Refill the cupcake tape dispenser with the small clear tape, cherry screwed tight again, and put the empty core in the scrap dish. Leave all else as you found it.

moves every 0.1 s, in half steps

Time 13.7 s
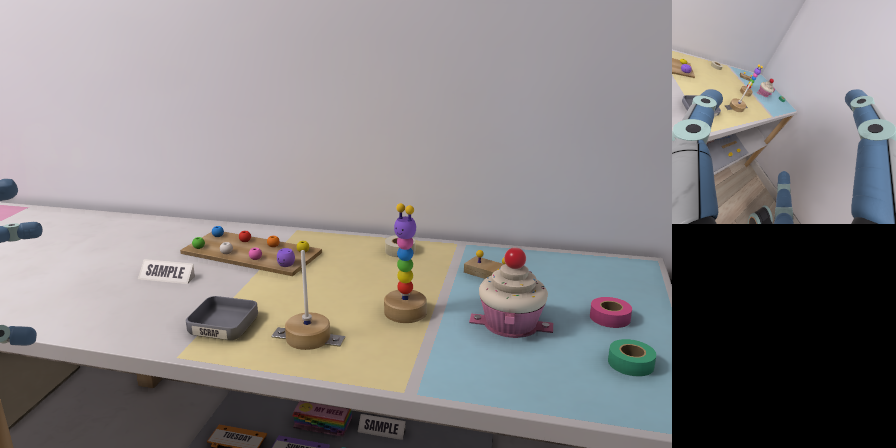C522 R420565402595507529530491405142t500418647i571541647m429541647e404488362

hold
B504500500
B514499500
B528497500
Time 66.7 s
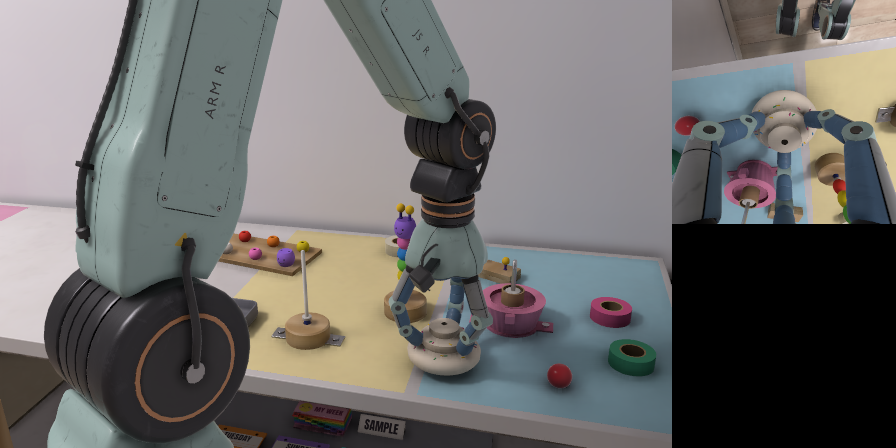C522 R529609428500600500444500583050t500468646i529517646m471517646e485480391

R500522500
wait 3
Rt500510497i488493496m512492496
Rt500503499i496498499m504497499
Rt500499500i501501500m499501500
Rt500497500i503502500m497502500
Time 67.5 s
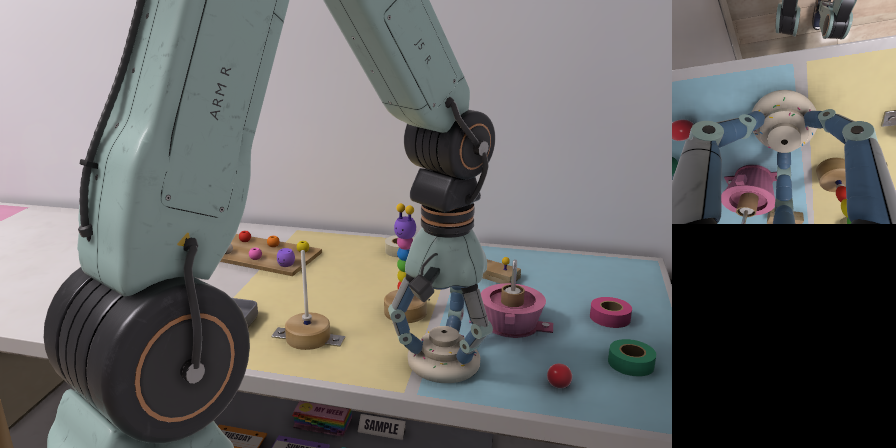C522 R529611428500600500444500583052t500466646i530517646m470517646e486481392

Rt500495500i504502500m496502500
Rt500493500i506503500m494503500
Ri504502500m496502500
hold
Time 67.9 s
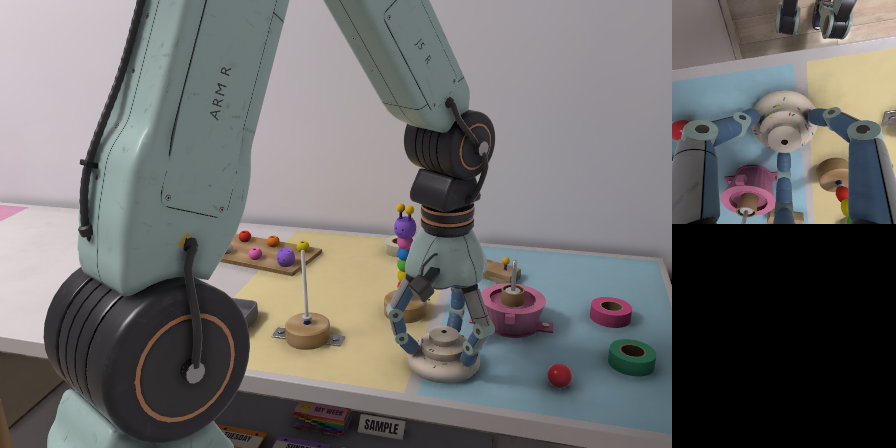C522 R529611428500600500444500583065t500460646i535520646m465520646e486481392

hold
R500498500
R500494500
R500482500
R500466500
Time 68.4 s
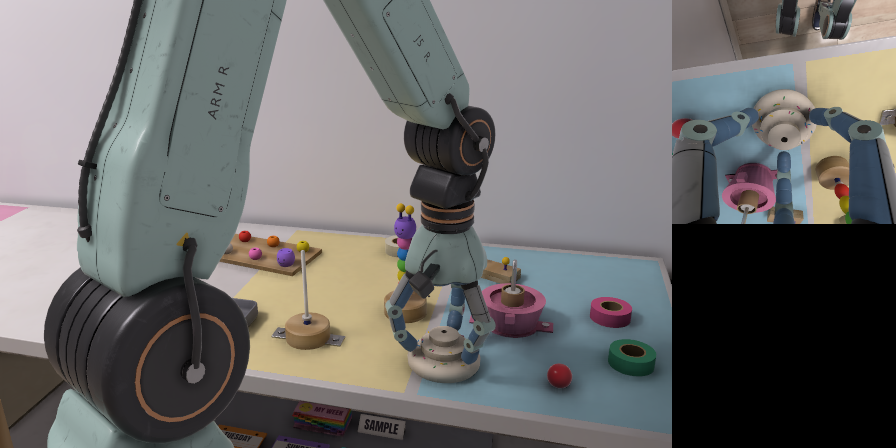C522 R529609428500600500444500583066t500459646i535521646m465520646e485480391

R502444501
R505426505
R516424515
R531434528500498500500
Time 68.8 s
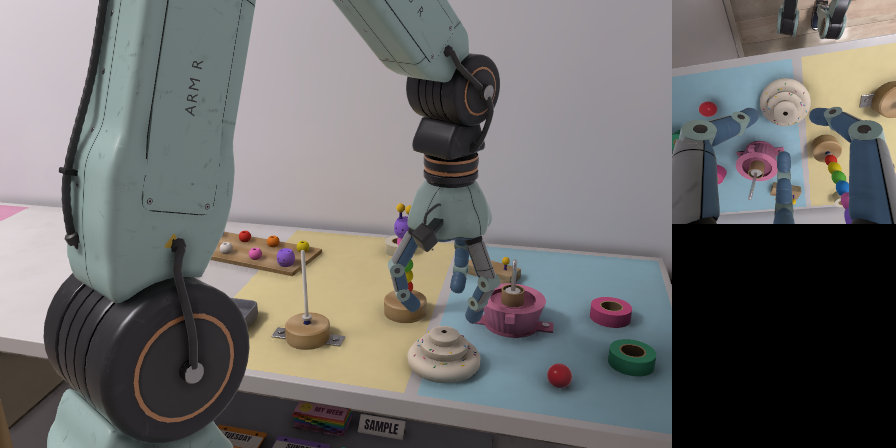C522 R531595429500600500444500583066t500459646i535521646m465520646e479477385

R551454543
R564474553
R570488559
R570498559
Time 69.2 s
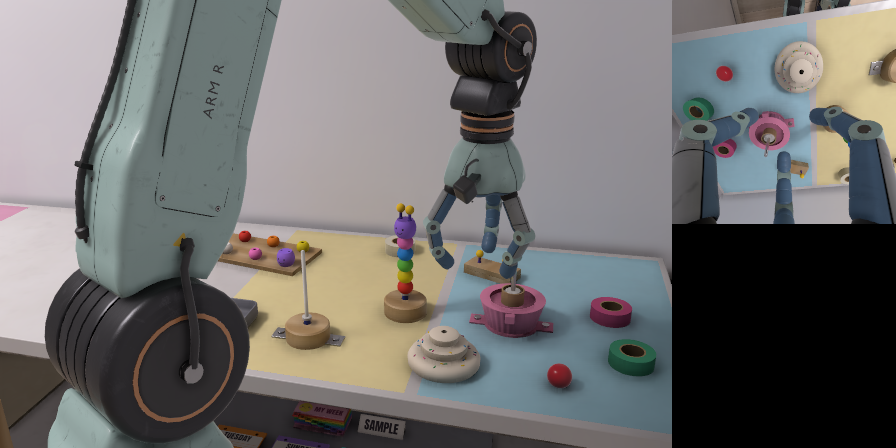C522 R544588440500600500444500583066t500459646i535521646m465520646e486481391

R562508553
R551516543
R533530527
R518540514
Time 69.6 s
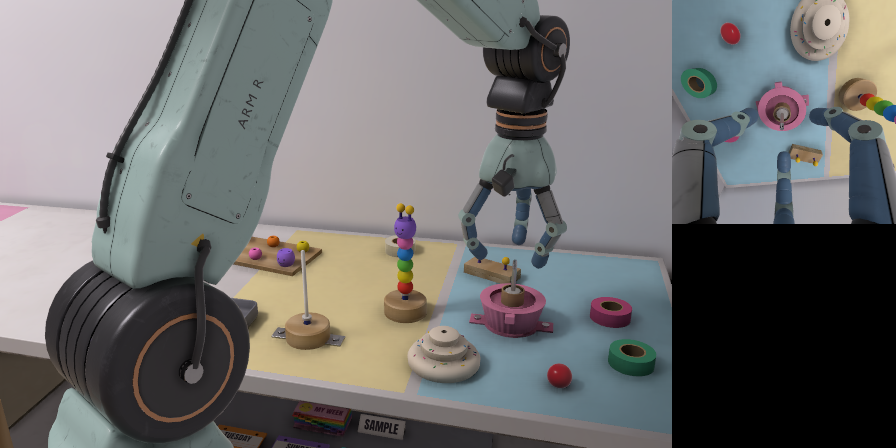C522 R555591450500600500444500583066t500459646i535521646m465520646e496487400

R508536506
R500526502
R500512500
hold
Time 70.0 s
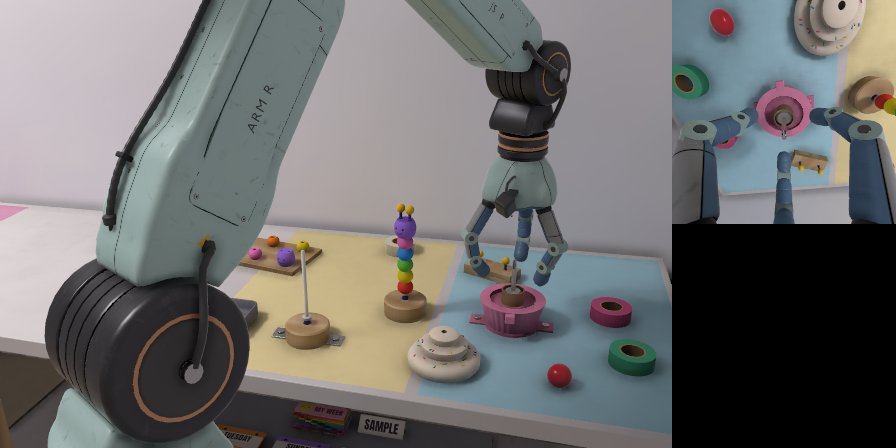C522 R556597450500600500444500583066t500459646i535521646m465520646e498490402

R500500500
hold
R500502500t500505500i496498500m504498500
R500510500
R500522500m504498500
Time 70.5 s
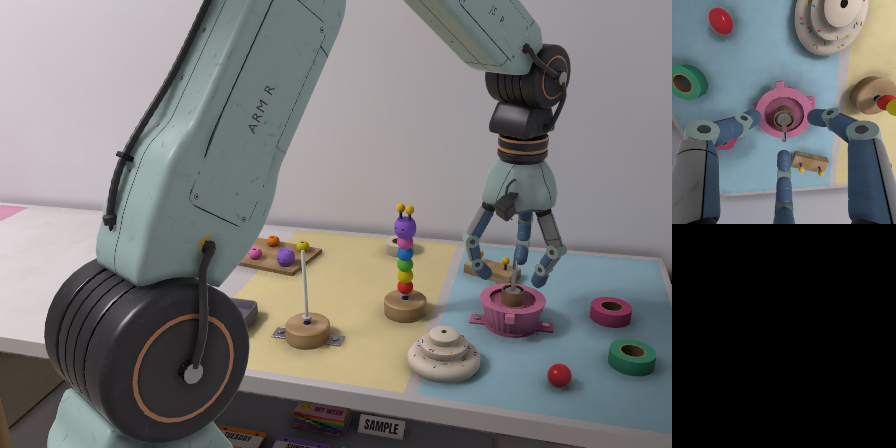C522 R556599450500600500444500583059t500463646i533519646m467519646e499490402

R500530500t500505500i497498500m504498500
R500534500i497498500m504498500
R500528502t500505500i497498500m504498500
R500518500t500505500i497498500m504498500
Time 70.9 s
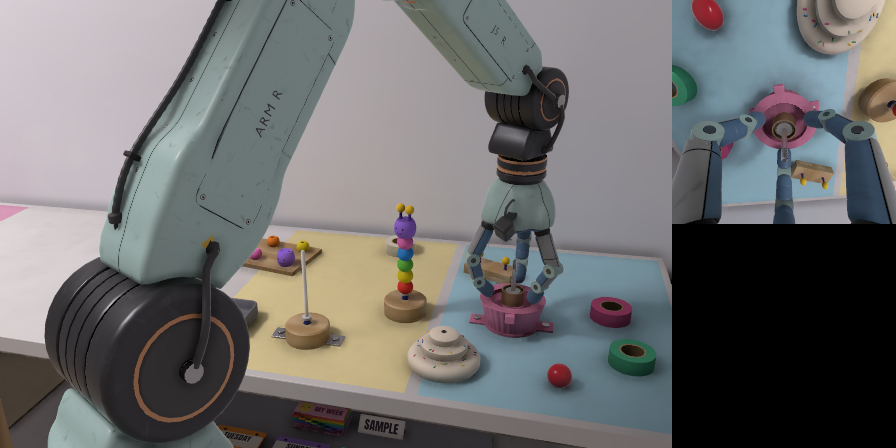C522 R556605451500600500444500583050t500468646i529517646m472517646e501492404

R500510500t500504500i497498500m504498500
Rt500504500i497498500m504498500
Rt500504500i497498500m503498500
Rt500504500i497498500m503497500
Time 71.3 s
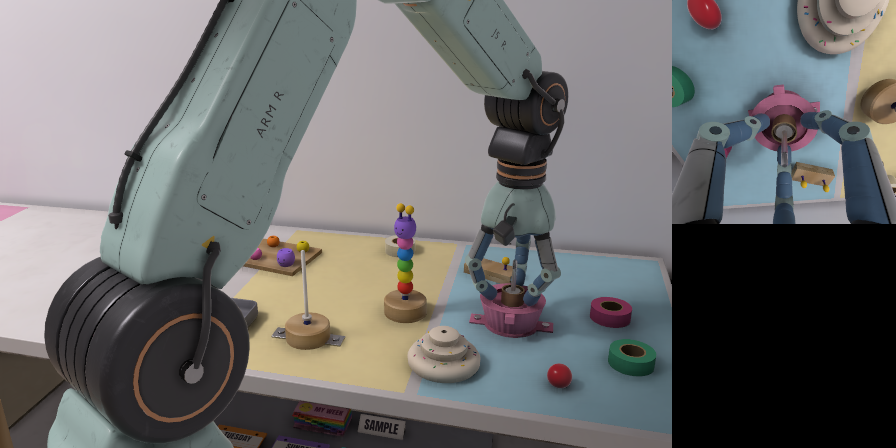C522 R556606451500600500444500583040t500474646i526515646m476514646e501492404

Rt500504500i497498500m503498500
Rt500504500i501501500m504498500
Rt500504500m504498500
Rt500504500m504498500
